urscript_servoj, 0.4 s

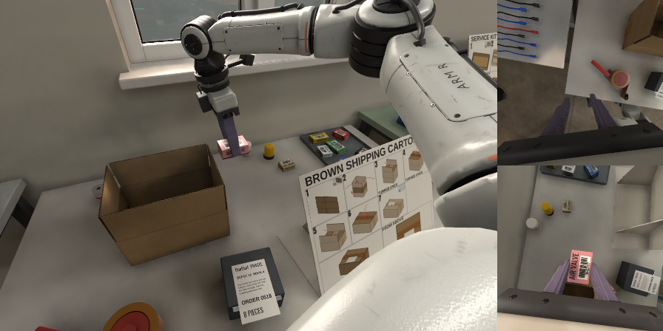R joints 112 36 -117 71 104 -90 -44, 554 -320 231, -4 -17 -98, -96 28 -1, 47. L joints 110 59 -81 110 109 -110 -124, 389 280 337, 0 0 -100, 2 -100 0, 49. Torso joints 380. Base. Head -38 40. Camera 137 -52 579, 60 -47 -65, -61 -79 0
servoj([1.9527, 0.6229, -2.0448, 1.2386, 1.8128, -1.5768, -0.7632]) # right
rq_move(160) # right
servoj([1.9141, 1.0381, -1.4178, 1.9269, 1.9057, -1.9206, -2.1615]) # left
rq_move(158) # left
set_torso([0.380])
set_base([0.000, 0.000, 0.0000])
set_head([-0.6589, 0.7015])

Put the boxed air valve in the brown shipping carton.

servoj([1.9056, 0.3032, -1.9797, 1.0001, 1.8931, -1.6392, -0.6492]) # right
rq_move(176) # right
servoj([1.9135, 1.0389, -1.4179, 1.9279, 1.9055, -1.9191, -2.1615]) # left
set_base([0.000, 0.000, 0.0003])
